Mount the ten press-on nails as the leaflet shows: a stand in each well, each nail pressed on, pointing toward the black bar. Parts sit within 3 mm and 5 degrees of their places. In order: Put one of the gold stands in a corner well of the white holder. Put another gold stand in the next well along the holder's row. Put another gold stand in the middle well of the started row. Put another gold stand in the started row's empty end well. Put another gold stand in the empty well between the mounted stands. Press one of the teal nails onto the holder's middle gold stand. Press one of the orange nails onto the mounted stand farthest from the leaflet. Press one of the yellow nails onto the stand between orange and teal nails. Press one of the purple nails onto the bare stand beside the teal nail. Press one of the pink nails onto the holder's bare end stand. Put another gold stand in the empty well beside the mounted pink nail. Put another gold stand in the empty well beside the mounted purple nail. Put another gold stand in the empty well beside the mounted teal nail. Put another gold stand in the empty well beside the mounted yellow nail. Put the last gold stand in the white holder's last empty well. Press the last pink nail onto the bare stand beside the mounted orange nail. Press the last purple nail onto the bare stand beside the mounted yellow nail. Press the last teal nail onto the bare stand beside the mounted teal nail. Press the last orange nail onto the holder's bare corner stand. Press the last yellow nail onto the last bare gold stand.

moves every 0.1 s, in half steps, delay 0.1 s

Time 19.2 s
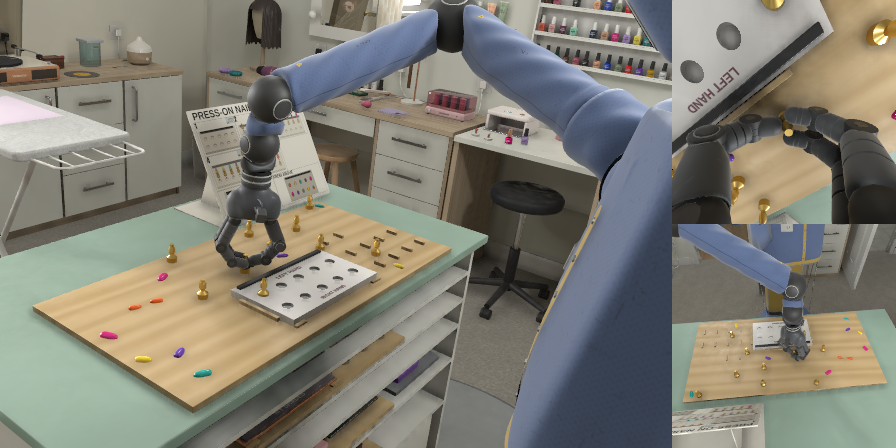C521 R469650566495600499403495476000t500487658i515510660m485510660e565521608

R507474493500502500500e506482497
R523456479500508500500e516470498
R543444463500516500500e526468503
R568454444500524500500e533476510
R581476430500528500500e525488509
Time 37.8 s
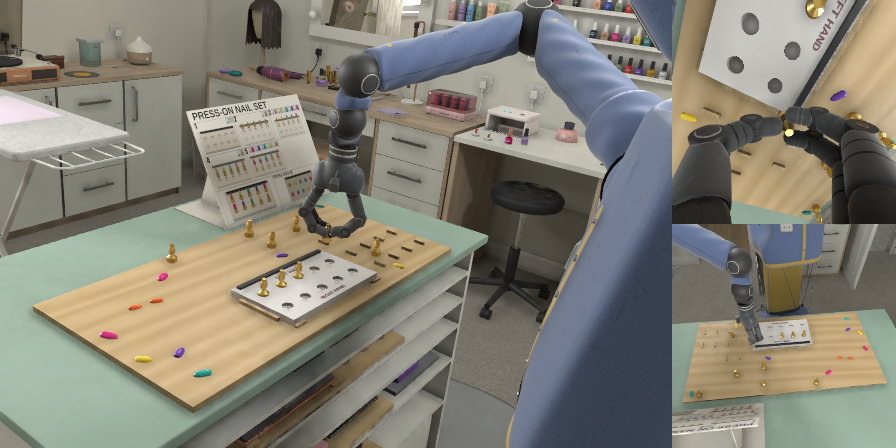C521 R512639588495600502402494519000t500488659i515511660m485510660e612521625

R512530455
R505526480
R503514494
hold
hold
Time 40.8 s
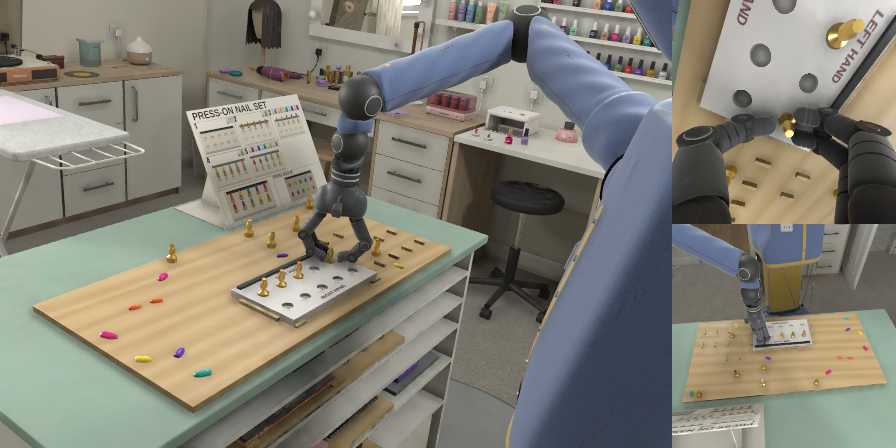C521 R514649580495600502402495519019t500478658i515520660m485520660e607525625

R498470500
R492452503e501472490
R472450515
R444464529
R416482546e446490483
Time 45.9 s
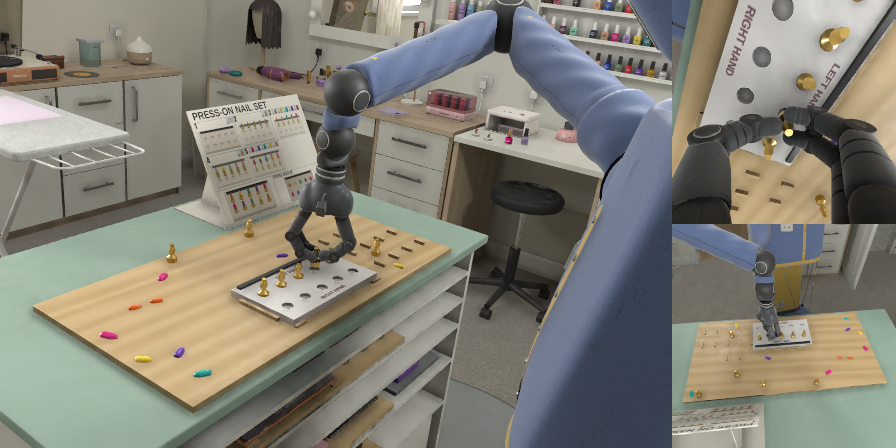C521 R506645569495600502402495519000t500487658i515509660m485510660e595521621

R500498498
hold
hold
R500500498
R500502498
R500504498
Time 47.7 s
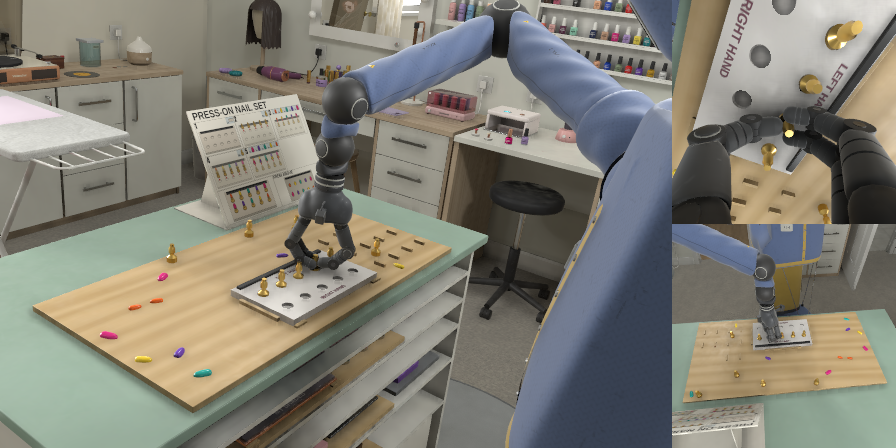C521 R506649569495600502402495519000t500487658i515508660m485509660e594523622

Rt500498500i500502500m500502500
Rt500494500i500508500m500507500
Rt500492500i500511500m500510500
Rt500493500i500511500m500510500
Rm500507500
Ri500503500m500503500
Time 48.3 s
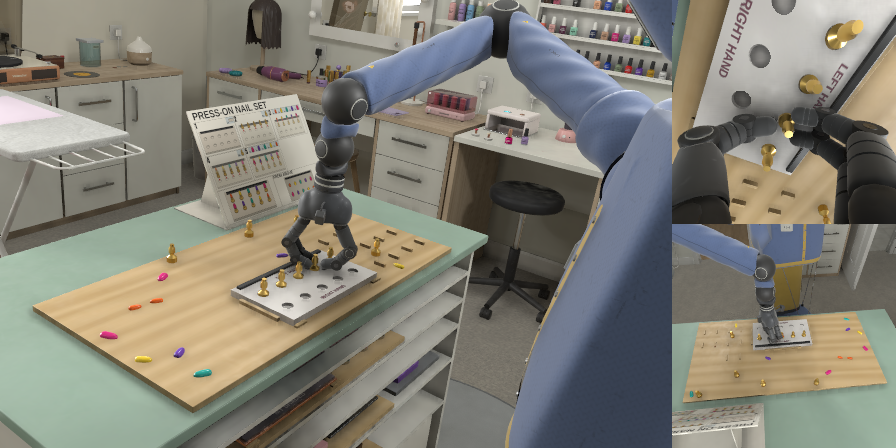C521 R506649569495600502402495519017t500479658i515519660m485519660e594523622

hold
R500496498t500498500i500501500m500501500
R500488498
R501478496
R499460490500494500500
R493446479500486500500e498466488
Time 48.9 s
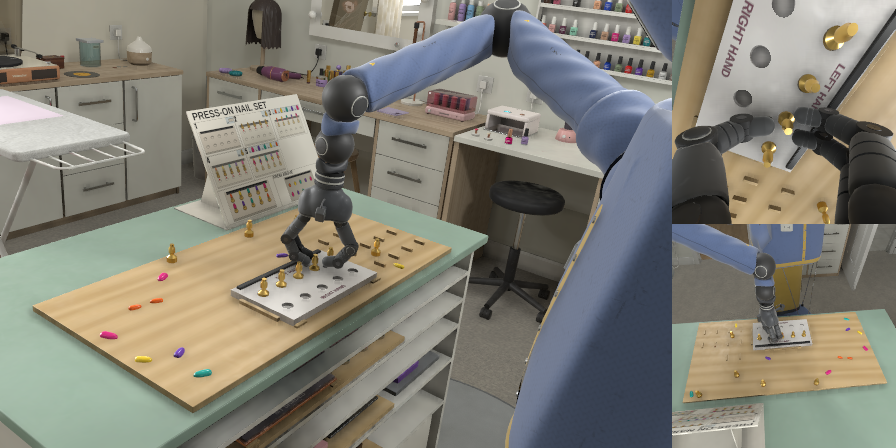C521 R506647569495600502402495519022t500477658i515521660m485521660e595522621

R480454449500470498500e469460476
R468474419500450498500e438468466
R457490396500432498500e413474455
R453496381500422498500e398476445
R452498373500418498500e391478434
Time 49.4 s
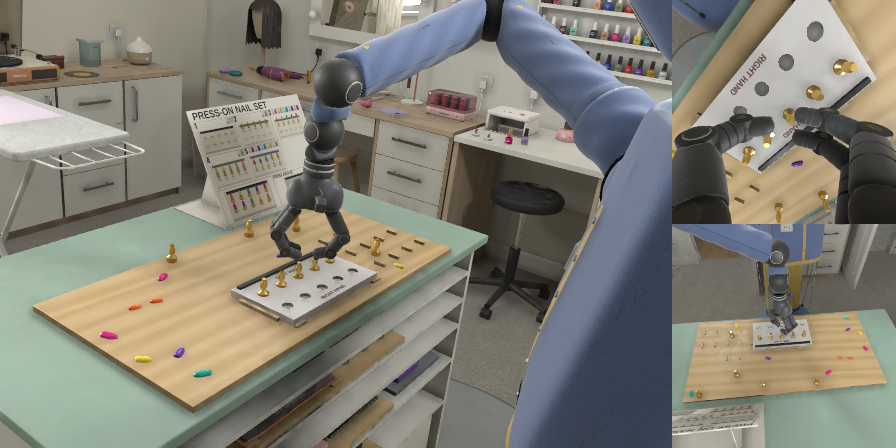C521 R499638553496600500402496483022t500477658i515521660m485521660e583514614

R450498373500418500500e392478426
R452498373500418500500e395480420
R452498373500418498500e398480414
R451498375500420500500e401484407
R450498373500418500500e406484401
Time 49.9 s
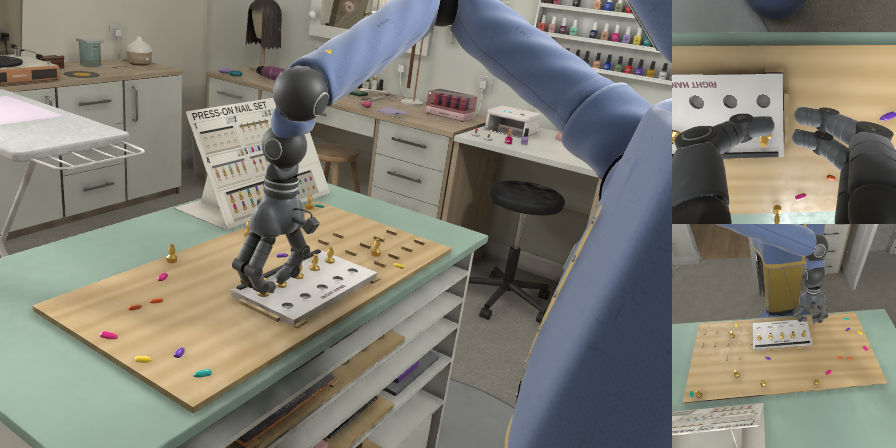C521 R485638520499600499442498419022t500477658i515521660m485521660e553507593

R452498373500418500500e411484394
R453500375502420500500e417486389
R453504377502420502500e424488386
R456514386500424502500e433496391
R465532413500442502500
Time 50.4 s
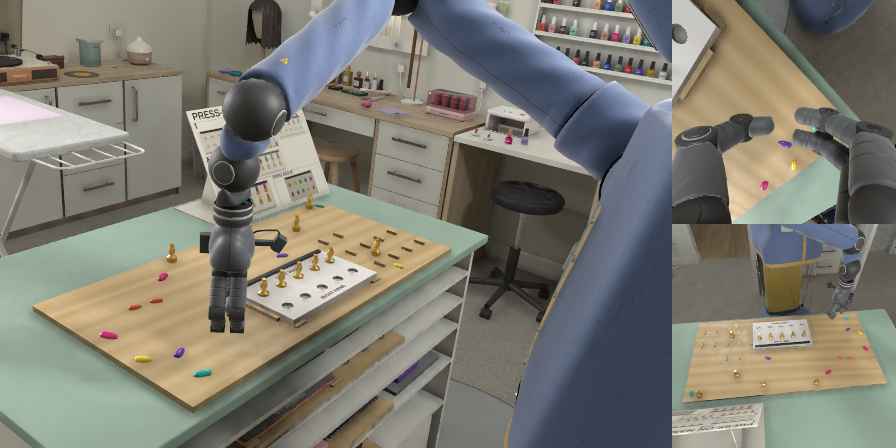C521 R470639486501600500514500401022t500477658i515521660m485521660e528502564

R477548441500460502500
R490542470500480502500
R499526492
R504510501498500502500
R504502502
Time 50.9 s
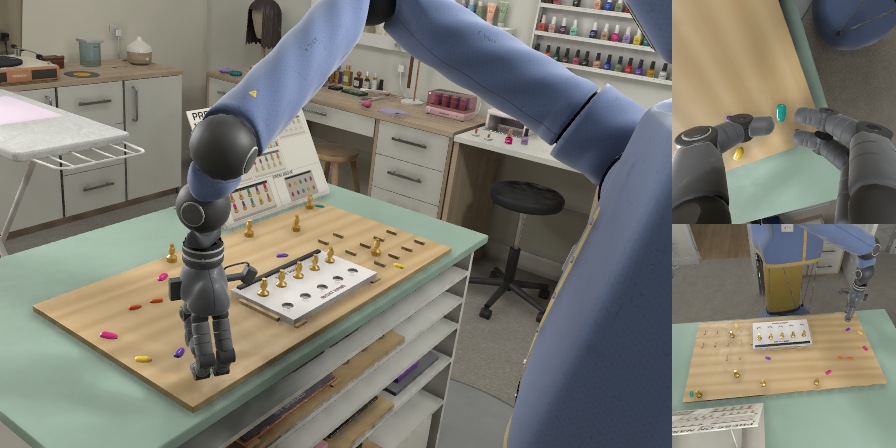C521 R464648472501600501546501411022t500477658i515521660m485521660e518507549

hold
hold
hold
hold
R503498504
hold
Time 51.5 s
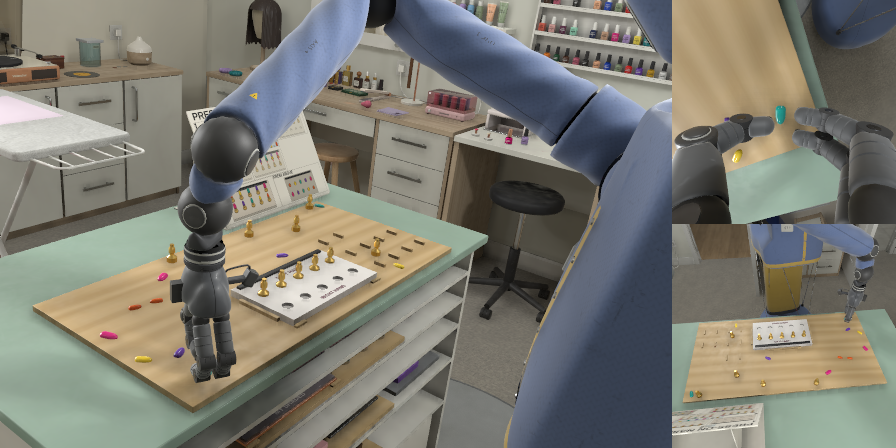C521 R464649472500600500546500411022t500477658i515521660m485521660e518508550

hold
hold
R502500502t500501500m500499500
R501506504t500502500i500499500
R501512504500498502500t500504500i500497500m500497500
R502514502t500501500i500499500m500499500
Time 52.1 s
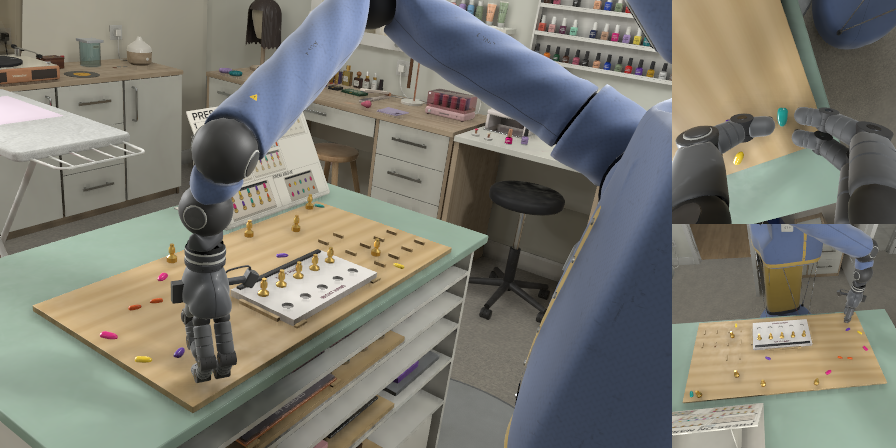C521 R464650473500600500546500411020t500478658i515521660m485521660e518508550

R502514500t500501500i500499500
R502512500t500499500
R502508500t500501500i500499500m500499500e495502493
Rt500502500i500498500m500498500
R502500502t500501500i500499500m500499500
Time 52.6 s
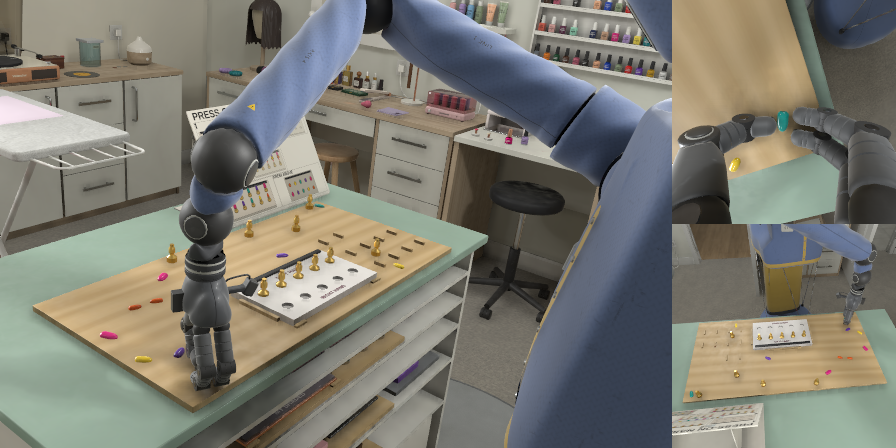C521 R464654473500600500546500411018t500479658i515519660m485520660e517510550

Rt500501500i500498500m500498500
Rt500501500i500499500m500499500
Rt500502500i500497500m500497500
Rt500504500i500495500m500496500
Rt500504500m500496500
Rt500504500i500495500m500496500
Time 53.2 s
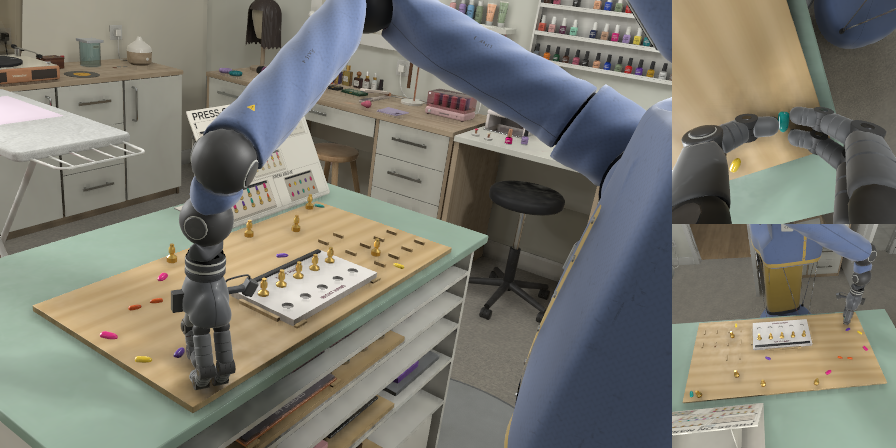C521 R464654473500600500546500411009t500483658i515515660m485515660e517510550

Rt500500501i500499500m500496500
Rt500499500i500500499m500496500
Rm500496501
Rt500502499i500498500m500500499
Rt500503499i500498500
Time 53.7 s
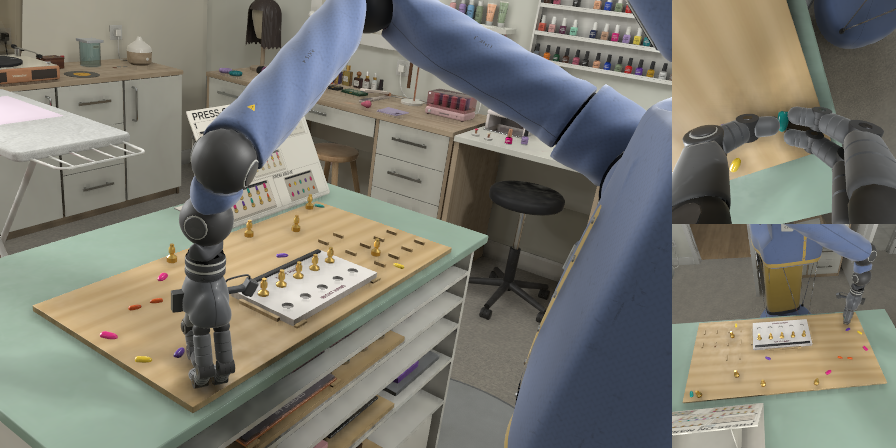C521 R464654473500600500546500411007t500483659i515514659m485511660e517510550

Rm500501499
hold
hold
R504494501
R504490501t500502499
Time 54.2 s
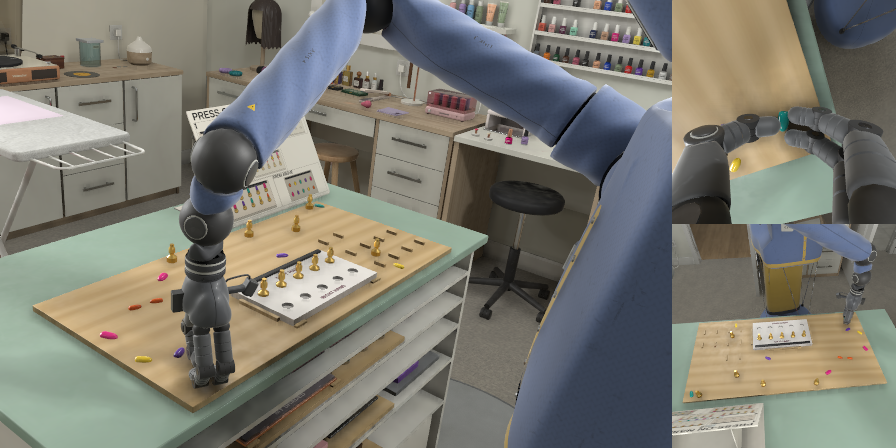C521 R464654473500600500546500411006t500484659i515514660m485512659e517510550

R502484502
R503476506500502500500
R511456524500508500500
R520438547500518500500
R530438580500530500500t500501499e558462568
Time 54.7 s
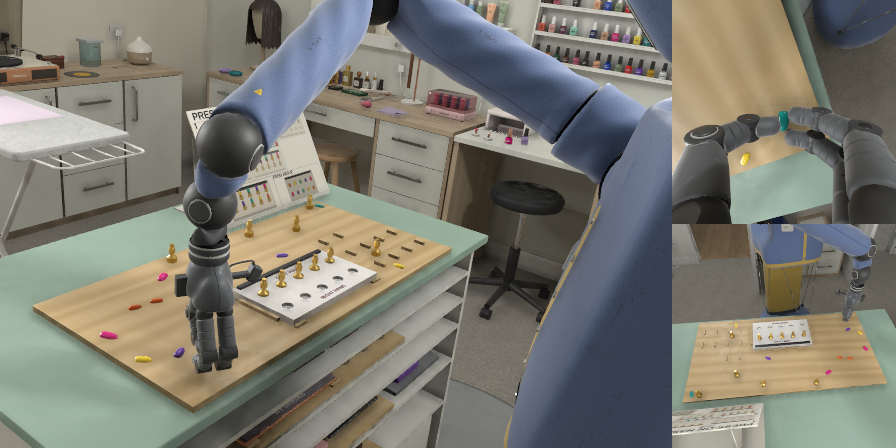C521 R465646477500600501542501409006t500484659i515514660m485512660e519507552

R541454608500538500500e570472587
R545474625500544498500e574490600
R546490629500546498500e576504600
R544498627500546500500e578508597
R546498629500546500500e583510593
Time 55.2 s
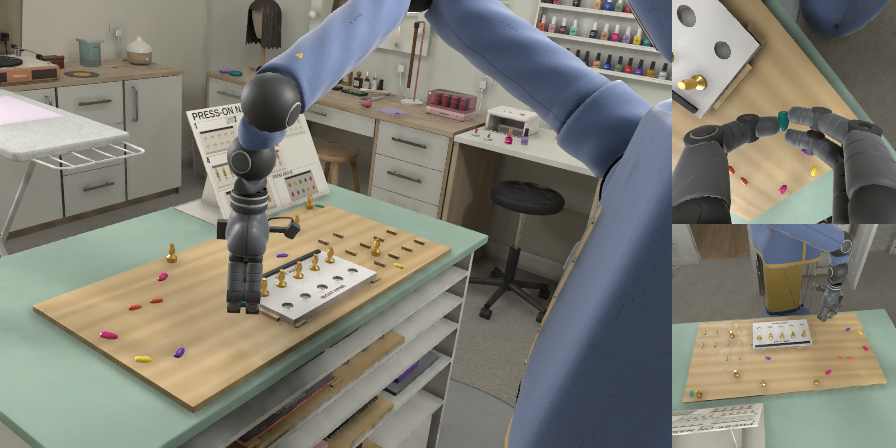C521 R477638506499600500506500400006t500484659i515514660m485512660e539501576

R548498631500546498500e587512590
R548500629500546498500e589514580
R546500629502546498500e591514576
R545498623502544500500e590514568
R540498612502540500500e583512557
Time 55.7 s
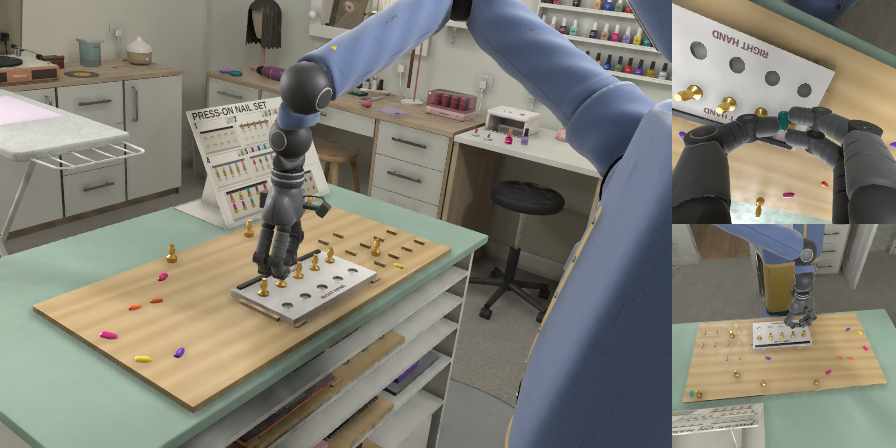C521 R490638541500600500463500407006t500484659i515514660m485512660e564505600

R535500593502534498500e567512543
R523508559502524498500e539512525
R510512530502512500500
R503508508
R502502500
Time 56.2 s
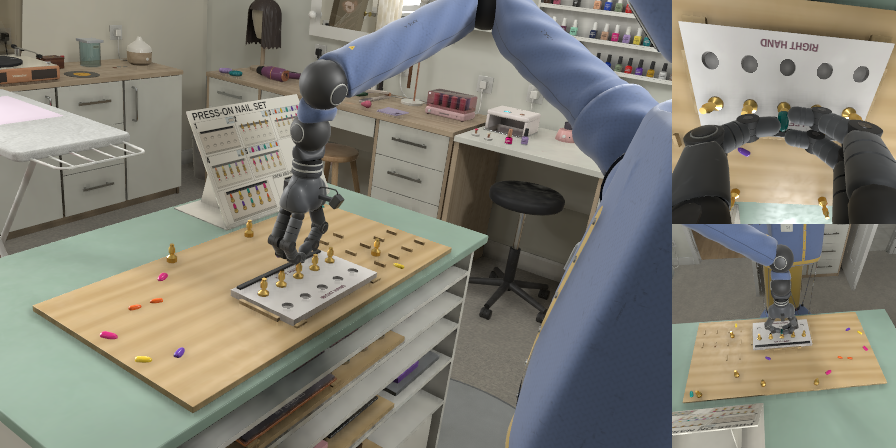C521 R497640559499600500443500418006t500484659i515514660m485512660e581509611

R502498496502500498500
hold
R500498498500500500500
R500498498t500502499i500497498m500499500
R499498496t500503499i500496498
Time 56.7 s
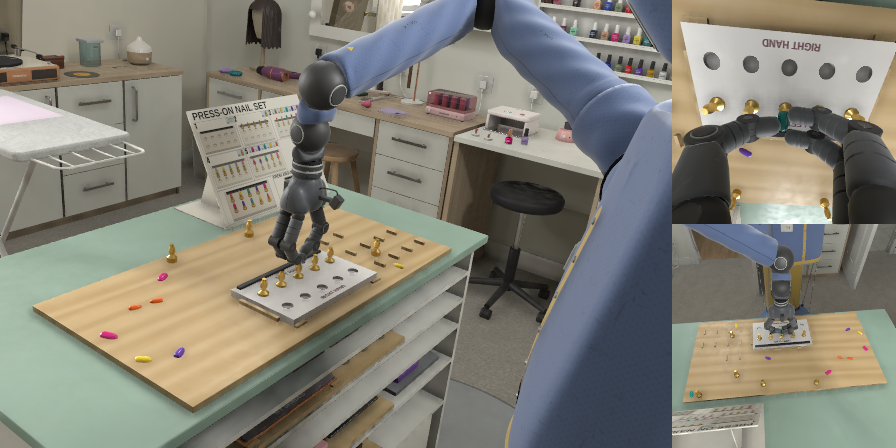C521 R497640559500600501443501418006t500484659i515514660m485512660e580509611

R497498492
R497502494m500498499
R501504496
R502504498
R500504498
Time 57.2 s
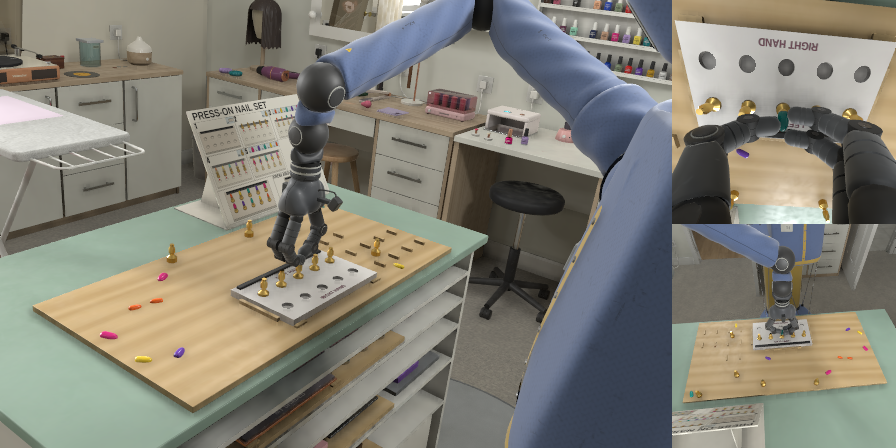C521 R496641558500600501443501418006t500484659i515513660m485511660e579509610

R500504498
R500504498
hold
R500502498
hold
hold
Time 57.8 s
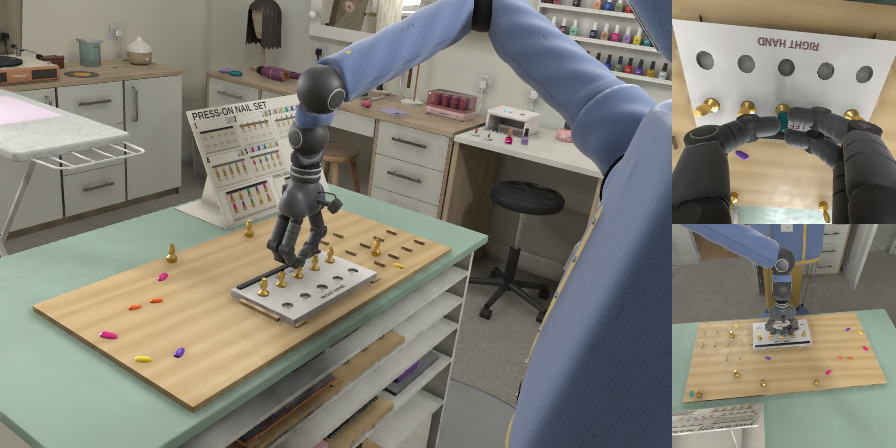C521 R496642558500600501443501418006t500484659i515513660m485511659e579510611

R500498498
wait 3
Rt500502499i500498499m500499500
Rt500501500i500499500m500499500
Rt500499500i500501500m500501500
Rt500497500i500503500m500503500
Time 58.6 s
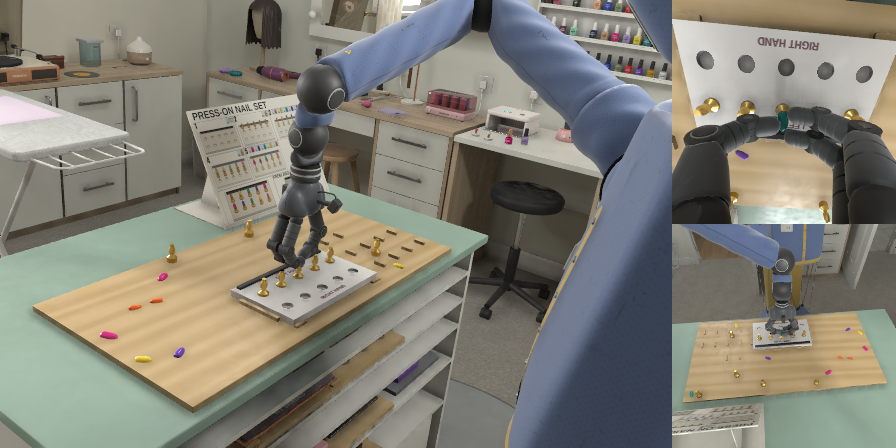C521 R496642558500600501443501418006t500484659i515513660m485511660e579510611

Rt500495500i500505500m500505500
Rt500497500m500505500
Rm500504500
Rt500500499
R500494498t500497499i500504500m500505500
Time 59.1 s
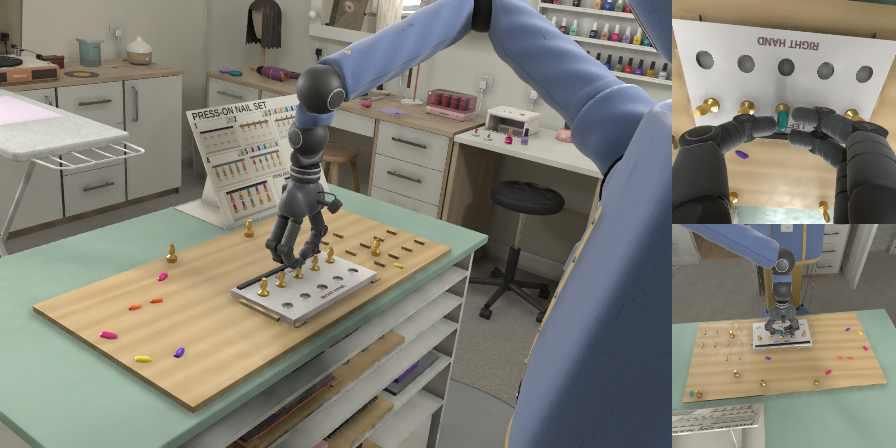C521 R496642558500600501443501418015t500480659i515518660m485517660e579510611

R500486498
R493478493500494500500
R472470480500484500500
R444472467500472500500
R414484451500456500500e420480446
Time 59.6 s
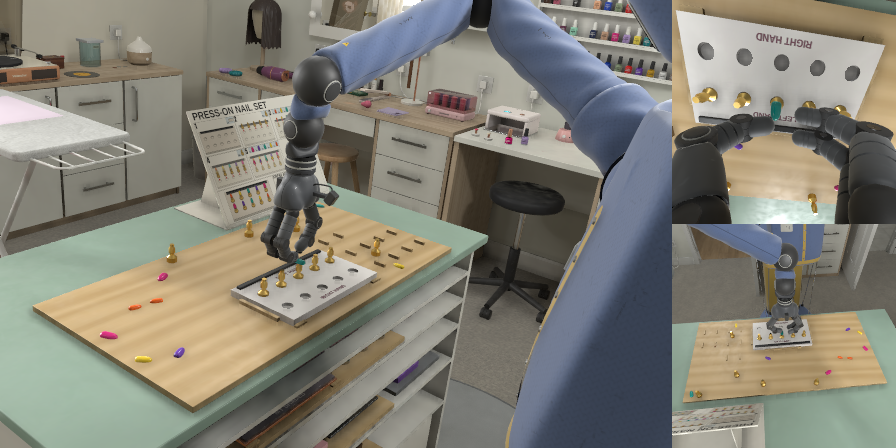C521 R492637556500600500450500413022t500477658i515522660m485521660e578508609

R393496440500444500500e400482429
R381496435500438500500e391488418
R382496433500438500500e396492412
R380496432500436502500e399496407
R382502433500436502500e403502403
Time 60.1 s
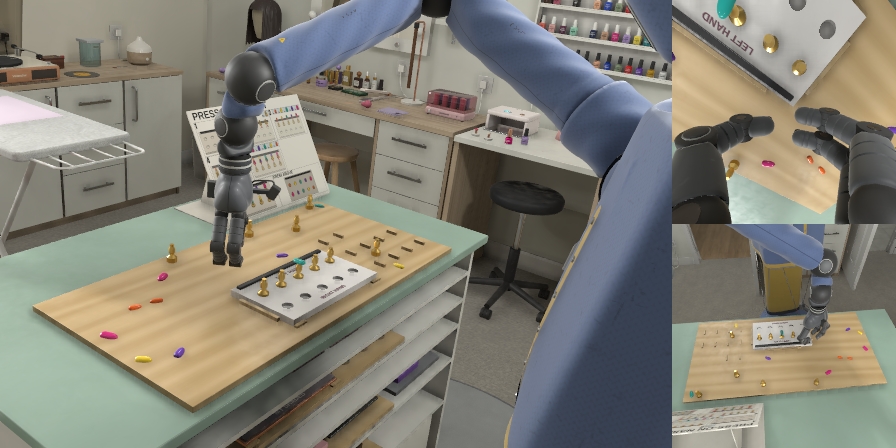C521 R461636541501600500501500400022t500477658i515522660m485521660e551504590

R383514435499438504500e408510402
R394530442499446504500e415520407
R423548458502460502500e430536431
R451554474501472504500e451556470
R477542489499486504500e476552501
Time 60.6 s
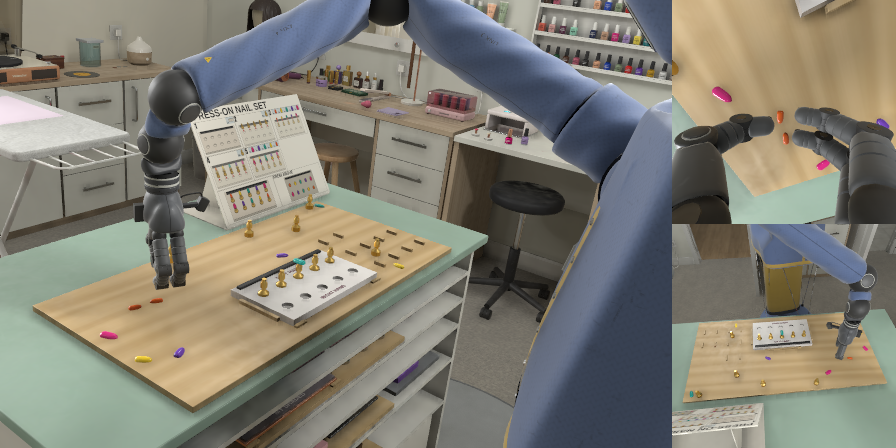C521 R435643527502600500545499411022t500477658i515522660m485521660e527508565

R496524501e492536513
R504508502e499516510
Re499508504
hold
hold
R504502502500504500500t500502500i500499500m500499500
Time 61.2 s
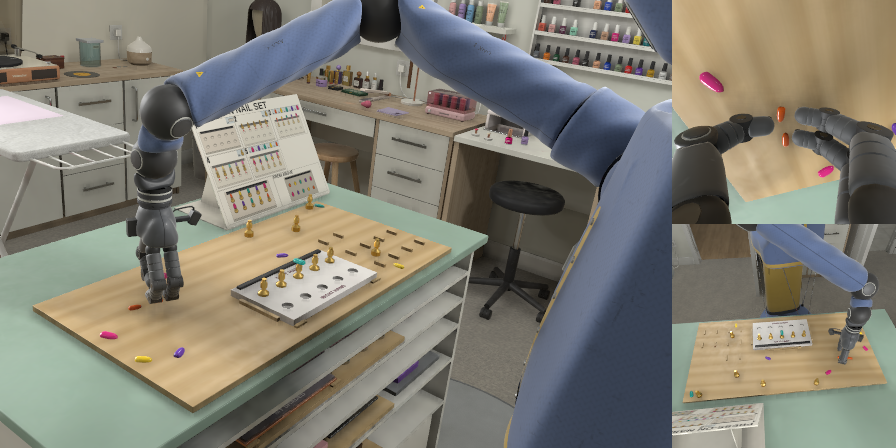C521 R432649526501600500551500414022t500477658i515522660m485521660e524515566

R503506504502508500500t500504499i500498499
R503512504502510500500t500504500i500496500m500497500
R504514502500508502500t500501500i500499500m500499500
R504514502t500501500i500499500
R502512500t500499500
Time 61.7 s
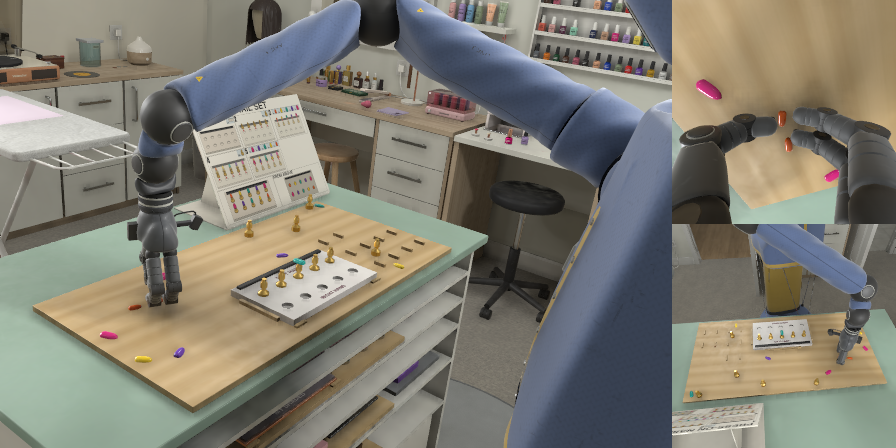C521 R432651526501600501546500411017t500480658i515519660m485520660e523517567

R502508498t500500499i500498500m500499500
Rt500501500m500497500
Rt500501500i500499500m500499500
R502498500t500502501i500497500m500498500
Rt500504501i500495500m500496501
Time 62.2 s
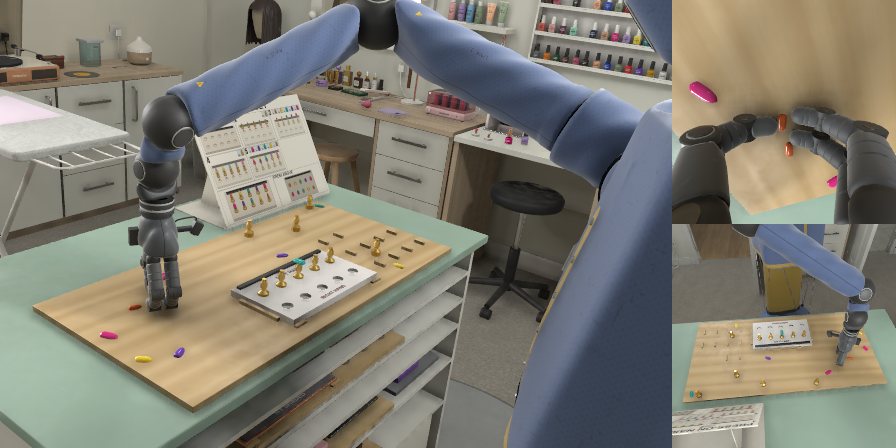C521 R432654527500600500545500411014t500481658i515518660m485518660e523519567

hold
Rt500504500i500495500m500495500
Rt500504500i500495500m500495500
Rt500504500i500495500m500495500
Rt500504500i500495500m500495500
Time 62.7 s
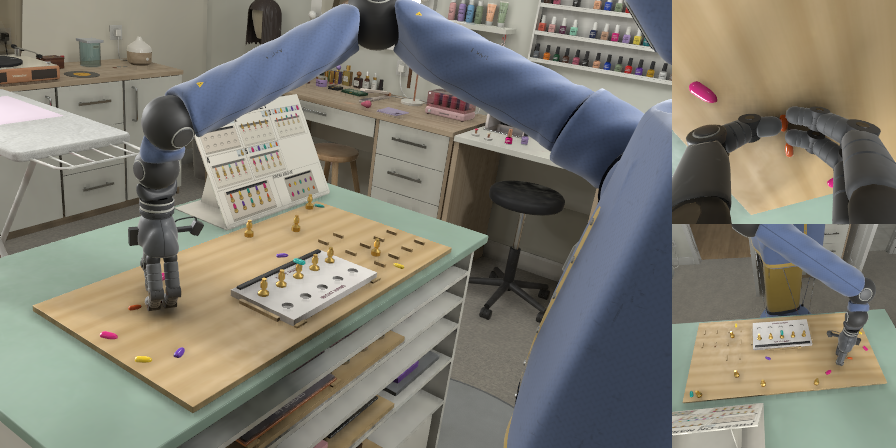C521 R432654527500600500545500411003t500486659i515511660m485512660e523519567

Rt500500499i500499499m500499499
Rt500501498i500499498m500498498
hold
Rm500499499
hold
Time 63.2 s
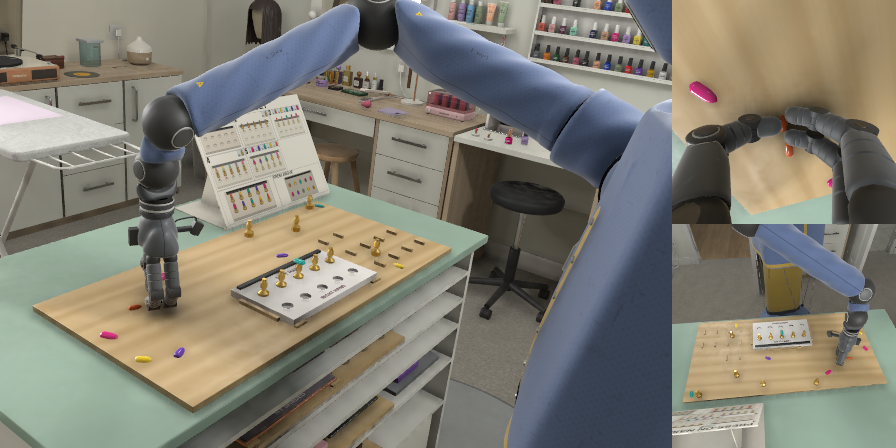C521 R432654527500600500545500411003t500486659i515510660m485511660e523519567

hold
R502494500
R502490500t500501499i500499500
R504484501
R508476503500504500500
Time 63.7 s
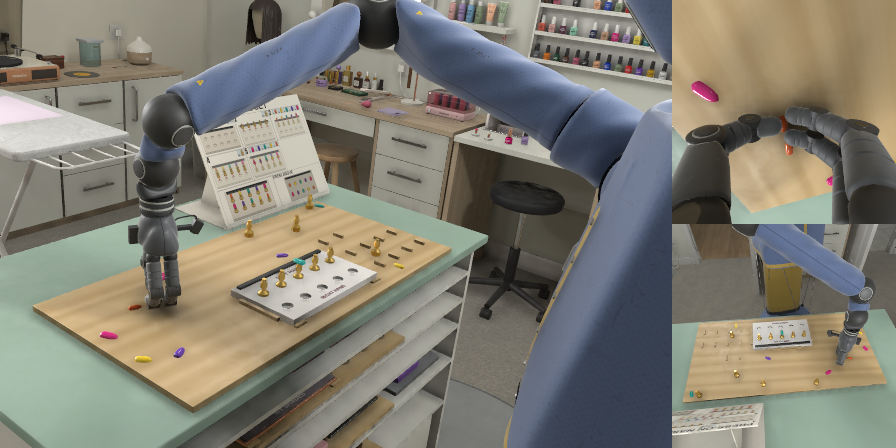C521 R432653527500600501545501411003t500486658i515510660m485512660e523518567

R524456505500516500500
R545438510500528500500
R578440520500548500500e555468555
R602454525500566498500e569478573
R617474529498578498500e574498584
